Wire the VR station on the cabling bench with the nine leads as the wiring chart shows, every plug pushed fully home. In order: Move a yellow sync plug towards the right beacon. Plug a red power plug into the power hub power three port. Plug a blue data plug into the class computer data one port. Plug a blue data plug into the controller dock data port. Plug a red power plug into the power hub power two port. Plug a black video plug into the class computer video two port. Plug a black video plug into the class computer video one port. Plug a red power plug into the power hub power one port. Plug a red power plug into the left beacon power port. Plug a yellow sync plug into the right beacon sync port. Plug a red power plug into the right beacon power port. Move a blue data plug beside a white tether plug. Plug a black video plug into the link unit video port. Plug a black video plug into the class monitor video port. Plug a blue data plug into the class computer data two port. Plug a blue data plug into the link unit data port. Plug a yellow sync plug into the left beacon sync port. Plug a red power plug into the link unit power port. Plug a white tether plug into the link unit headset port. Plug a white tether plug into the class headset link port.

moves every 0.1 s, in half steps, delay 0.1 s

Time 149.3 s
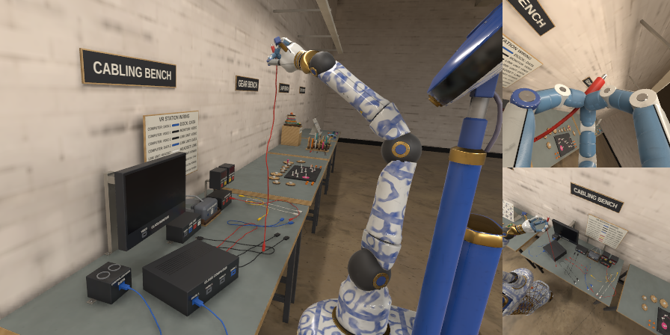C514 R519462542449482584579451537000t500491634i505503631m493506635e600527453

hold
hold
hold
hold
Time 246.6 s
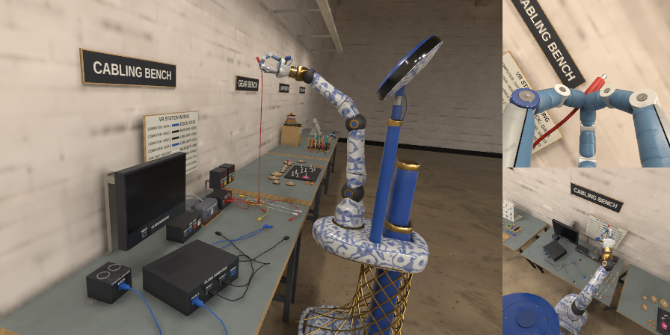C514 R509462644402482493503451587000t500491634i505503631m493506635e626525621

hold
hold
hold
hold
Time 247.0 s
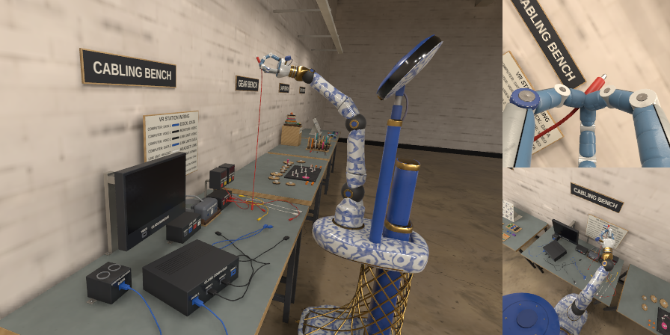C514 R509462644402482493503451587000t500491634i505503631m493506635e626525621

hold
hold
hold
hold
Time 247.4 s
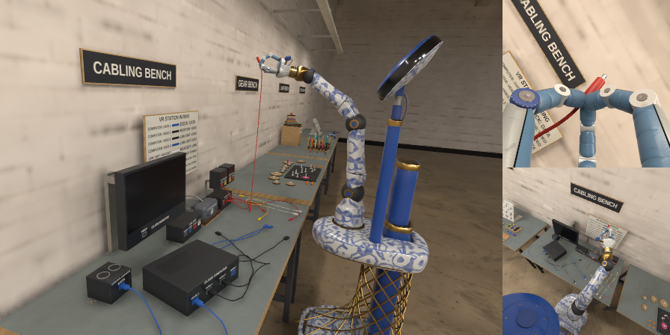C514 R509462644402482493503451587000t500491634i505503631m493506635e626525621

hold
hold
hold
hold
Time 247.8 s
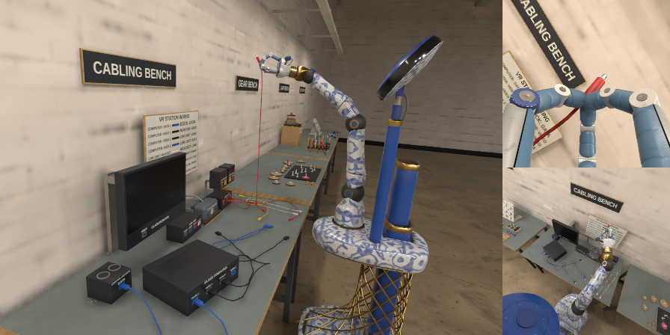C514 R509462644402482493503451587000t500491634i505503631m493506635e626525621

hold
hold
hold
hold
